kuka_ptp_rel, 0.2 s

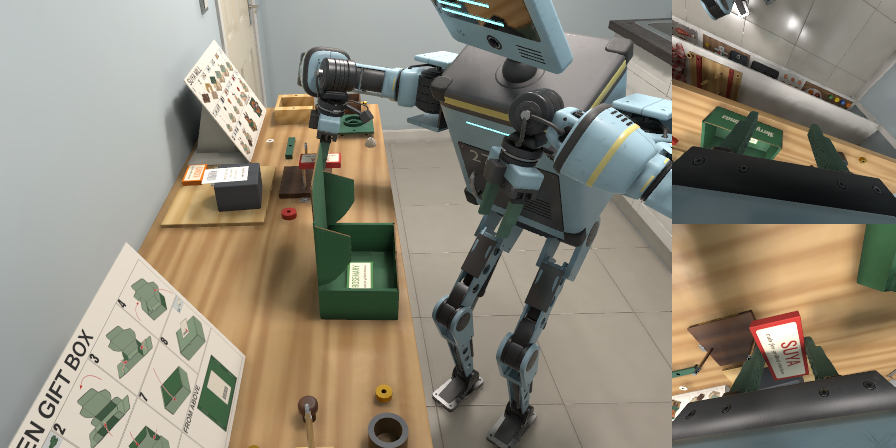R joints 126 68 -76 130 93 -107 106, 404 -329 149, 16 -15 -98, 71 71 1, 54. L joints 126 43 -70 126 100 -99 51, 406 146 185, 19 -11 -97, 55 83 1, 70. Torso joints 392. Base. Camera 1161 546 729, -56 -62 -56, -72 69 -4

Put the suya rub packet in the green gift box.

R: PTP_REL {A1 2.52, A2 -7.17, A3 -1.93, A4 2.36, A5 2.64, A6 0.54, A7 10.00}
R: GRIP(51.4)
L: PTP_REL {A1 0.46, A2 -0.19, A3 0.23, A4 -0.30, A5 0.33, A6 -0.28, A7 -0.01}
SET_torso({t1 -2.8})
